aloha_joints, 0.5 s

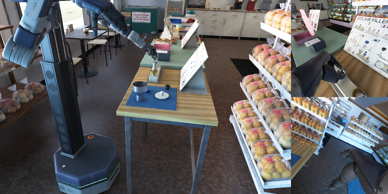R joints 66 77 -33 94 76 -97 12, 492 -359 1322, 17 21 -96, 98 8 19, 96, tips 15 -12 123, 21 106 124, 4 106 125, -13 107 122, -28 104 102. L joints 105 67 -119 108 7 -50 126, 422 462 975, 53 -15 -83, -28 -96 -1, 2, tips 15 -33 124, 16 -57 126, 6 -45 64, -10 -42 57, -22 -41 52. Torso joints 709. Base. Camera 849 -998 1460, -28 83 -48, 94 34 2
[1.832, 1.165, -2.081, 1.884, 0.120, -0.873, 2.195, 0.03, 0.015, -0.033, 0.124, 0.016, -0.057, 0.126, 0.006, -0.045, 0.064, -0.010, -0.042, 0.057, -0.022, -0.041, 0.052, 1.145, 1.346, -0.581, 1.634, 1.326, -1.690, 0.212, 1.00, 0.015, -0.012, 0.123, 0.021, 0.106, 0.124, 0.004, 0.106, 0.125, -0.013, 0.107, 0.122, -0.028, 0.104, 0.102, 0.709, 0.000, 0.000, 0.000]

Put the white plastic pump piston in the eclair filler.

[1.788, 1.270, -2.100, 1.916, 0.156, -0.878, 2.286, 0.17, 0.015, -0.025, 0.125, 0.015, -0.068, 0.126, 0.006, -0.044, 0.068, -0.010, -0.042, 0.059, -0.022, -0.040, 0.054, 1.145, 1.346, -0.580, 1.634, 1.326, -1.690, 0.212, 1.00, 0.015, -0.012, 0.123, 0.021, 0.106, 0.124, 0.004, 0.106, 0.125, -0.013, 0.107, 0.122, -0.028, 0.104, 0.102, 0.709, 0.000, 0.000, 0.000]
